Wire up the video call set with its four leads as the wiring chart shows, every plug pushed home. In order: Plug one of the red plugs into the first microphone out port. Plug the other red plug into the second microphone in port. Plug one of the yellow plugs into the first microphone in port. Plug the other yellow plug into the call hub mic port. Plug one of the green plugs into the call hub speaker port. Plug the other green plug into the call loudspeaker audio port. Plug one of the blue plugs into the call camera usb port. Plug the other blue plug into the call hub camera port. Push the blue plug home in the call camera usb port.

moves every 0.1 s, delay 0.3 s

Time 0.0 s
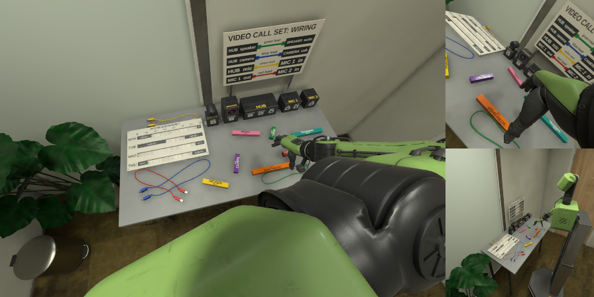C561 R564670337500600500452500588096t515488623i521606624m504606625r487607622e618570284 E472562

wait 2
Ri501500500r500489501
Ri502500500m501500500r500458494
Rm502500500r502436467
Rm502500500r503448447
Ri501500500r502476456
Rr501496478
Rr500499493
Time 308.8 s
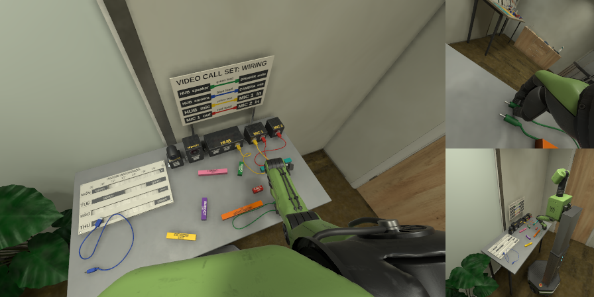C556 R566708310500600492534492406005t515534624i524553626m505554624r490541558e556628274 E491557

R500484498508497500500t502516495i497491497r500501499
R500490498507498500500t502518494i497490496m500493497r500502499
R500495499504499500500t502516495i498490496m500494497
Rt502515495i498491496
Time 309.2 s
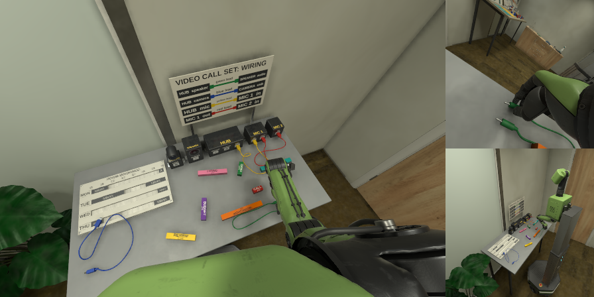C556 R567702309501600497536497407005t515534624i524553626m505555625r490542556e558630265 E491557

hold
hold
R498492498507498501500
R496483497513495502500
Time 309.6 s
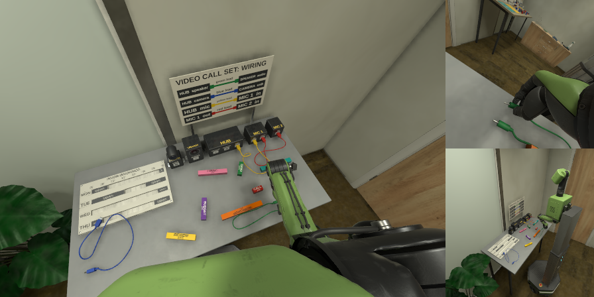C556 R567700308501600502538502408005t515534624i524553626m506555625r490544555e559631262 E491557

R496476495514492503500t502516495
R497472495513490503500t503518493i497490496m500493496
R498471496511488503500t503520492i497489495m500492495
R500472497510486502500t503521491m500491495
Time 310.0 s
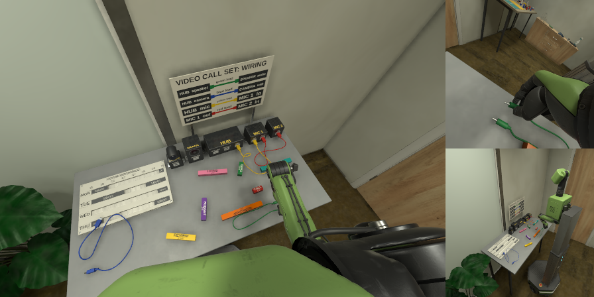C556 R565696308499599514543513411005t515534624i524553626m506555625r490544555e561631251 E491557

R502472497508485501500t503521492
R505472497507485500500t503518494i497490496m499492496
R508472496506484499500t503515495i497491497m499493497
R510473496505484497500i497492497m499494497
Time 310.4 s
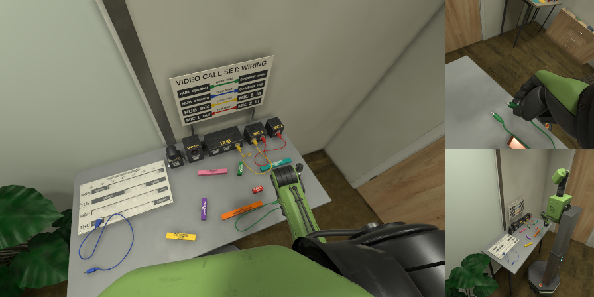C556 R565683307491595530558529424004t515535624i525553625m507555624r490544555e567630240 E491557

R513474496505484496500
R516475496504485495500
R519473495503486493500
R521473495502487491500
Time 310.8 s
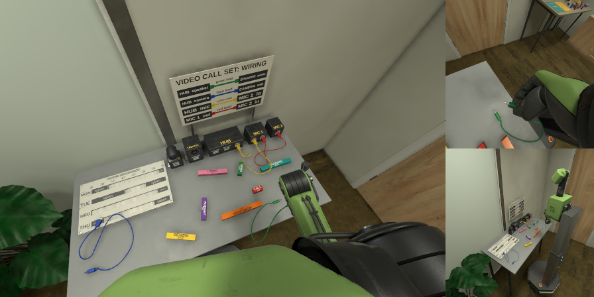C556 R568670306485592535575534443005t515535624i524554626m506555624r490544555e577626233 E491557

R517480496501491493500
R511488497500496495500
R505495499
R502499500500500499500
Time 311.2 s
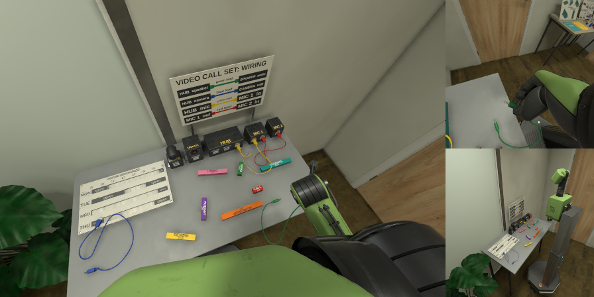C556 R576659304488592536588527461005t515535624i524554626m506555624r490544555e589619230 E491557

hold
R500500500
hold
B500500503
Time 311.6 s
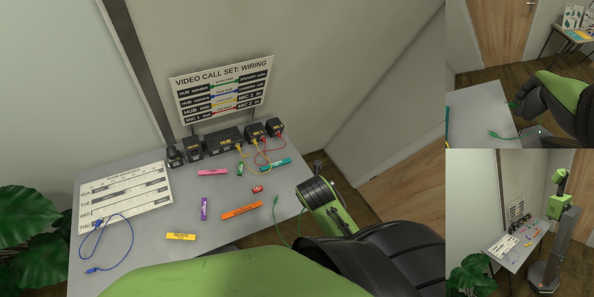C556 R579657303490593536590524463005t515535624i524554626m506555624r490544555e591617230 E491557

B500500510
B500500521
B500500532
B500500541
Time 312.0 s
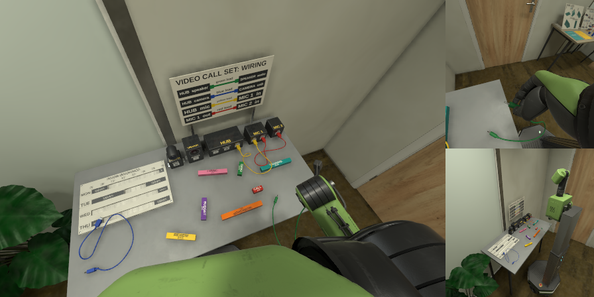C556 R578657303490593536590524463005t515535624i524554626m506555624r490544555e591617231 E491557

R499500501 B500500550
B500500558
B500500565
B500500570
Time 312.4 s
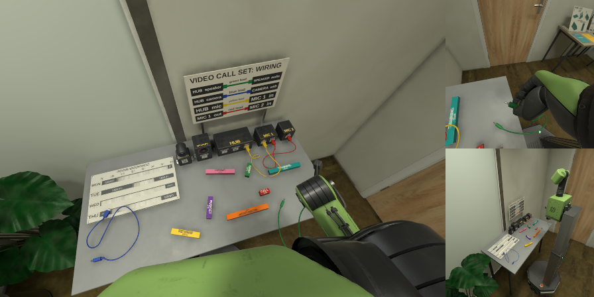C556 R578657303490593536590524463005t515535624i524554626m506555624r490544555e591618232 E491557

B500500575
B500500578
B500500579
R499499500 B500500580
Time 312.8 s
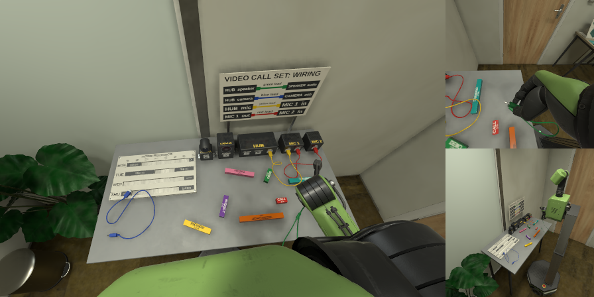C556 R578657304490593536590524463005t515535624i524554626m506555624r490544555e590618233 E491557

B500500579
B500500577
B500500573
B500500567
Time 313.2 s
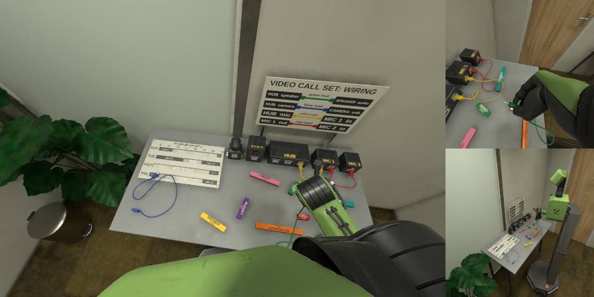C556 R578657304490593536590524463005t515535624i524554626m506555624r490544555e590618233 E491557

B500500560
B500500553
B500500545
B500500535
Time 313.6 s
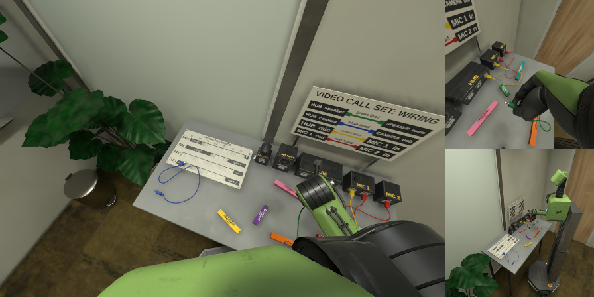C556 R578657303490593536590524462005t515535624i524554626m506555624r490544555e591618232 E491557

R500500499 B500500525
B500500514
R501500499
hold
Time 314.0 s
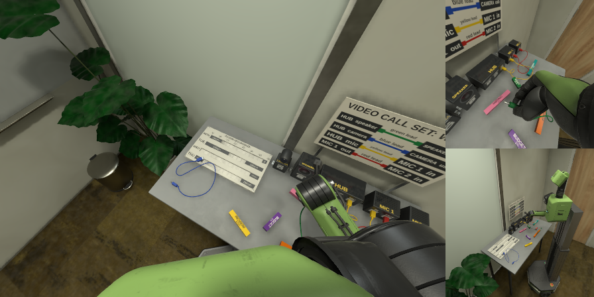C556 R578657303490593536590524462005t515535624i524554626m506555624r490544555e591618231 E491557

hold
hold
hold
R517504491495499495500
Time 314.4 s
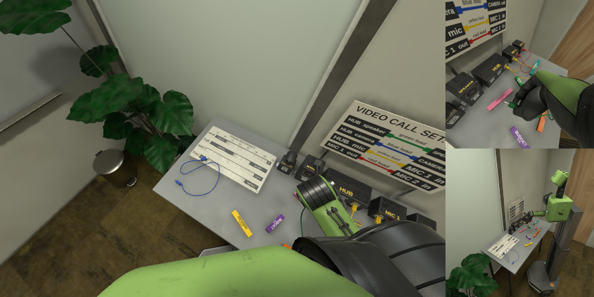C556 R579657303490593536590524463005t515535624i524554626m506555624r490544555e591617230 E491557

R533510483491499490500
R537517479488500490500
R534523478486502492500
R524530479485505495500
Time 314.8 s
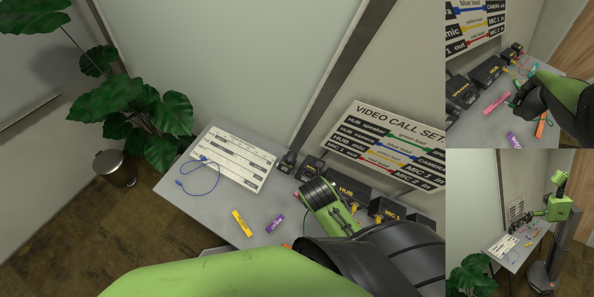C556 R586659299497595530591514462005t515535624i524554626m506555624r490544555e596614229 E491557

R515535482485508498500t503516494i497490496m500493496
R509538490487511500500t503519494i497489496m500492496
R508539498488512501500t503521493i497488495m500491496
R509537507489512501500
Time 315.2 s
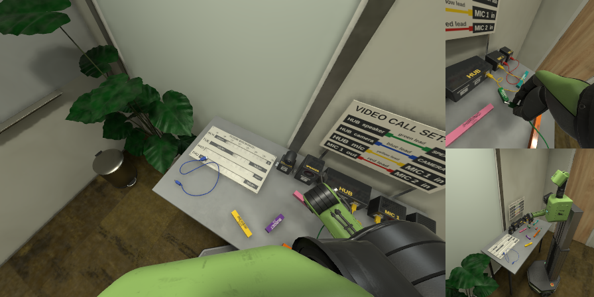C556 R597672290506599508589498455005t515535624i524554626m506555624r490544555e595614229 E491557

R510534514492512500500
R513532522498508501500
R515530526505503501500
R511521520506501501500
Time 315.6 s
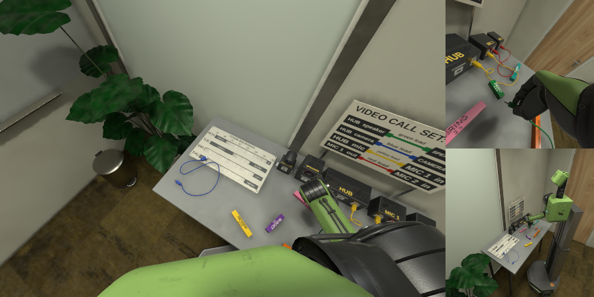C556 R601689292505599491579490440004t516535624i524553626m507555625r490544555e586622241 E491557

R506511512505500501500
hold
R501500501t502514495i498492497m499493497
hold
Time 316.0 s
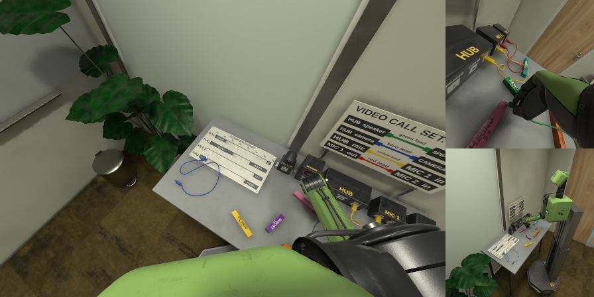C556 R606698300503600497578495437004t516535624i524553626m507555625r490544555e583624249 E491557

hold
hold
hold
hold
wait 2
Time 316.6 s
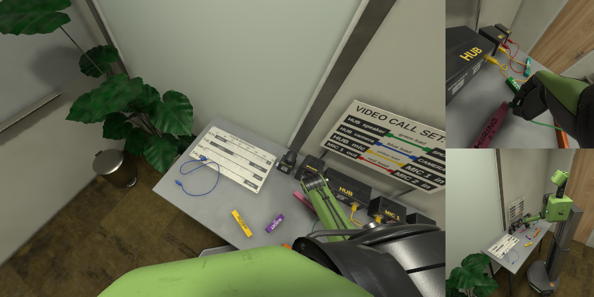C556 R606699301504600498578496437005t516534624i525553626m506555625r490544555e584624249 E491557

R505501512501501500500
R511502525502501500500
R514501531502501500500
R514501530501501501500
R514500526501501501500t503515495
R513500521t503516494m499493496
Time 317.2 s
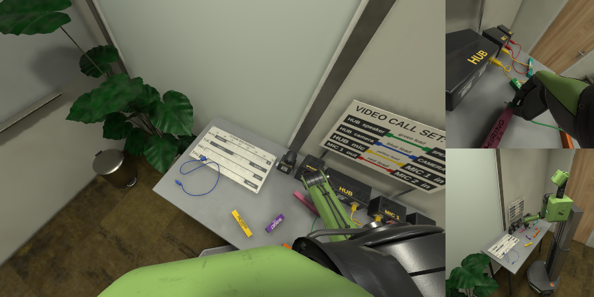C556 R609699308503600500577497437005t516534624i525553626m506555625r490544555e583623258 E491557

R510500515501500501500t503515495m499494497
R506500509
R502500504
hold
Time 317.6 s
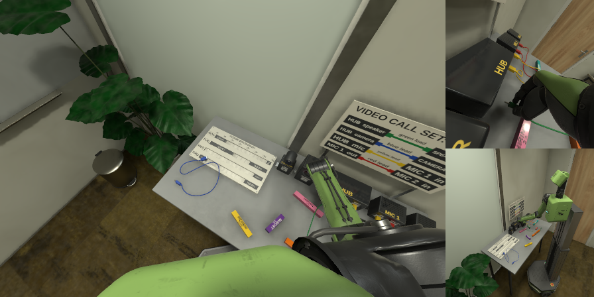C556 R615700318502600501576499435004t516535624i525554626m506554624r490544555e583621269 E491557

hold
hold
R500500500
hold
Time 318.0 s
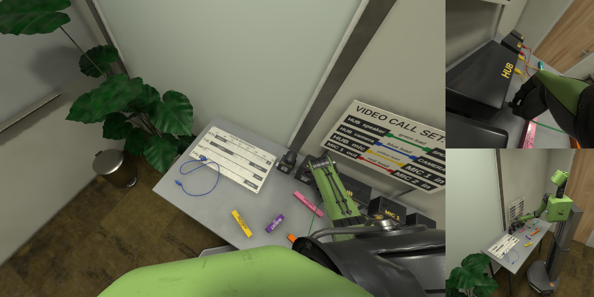C556 R616700320501600501576500436004t516535624i525554626m505554624r490544555e583621270 E491557

hold
R500499502
R501499504501500500500
R502500504
R502500503
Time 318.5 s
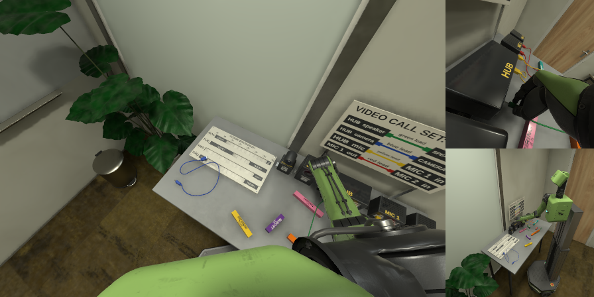C556 R616700320501600501576500436004t516535624i525554626m505554624r490544555e582621270 E491557

R502500503
hold
R502500501500500500500t502516495i497491497
R502501501t503518494i497490496m500493496
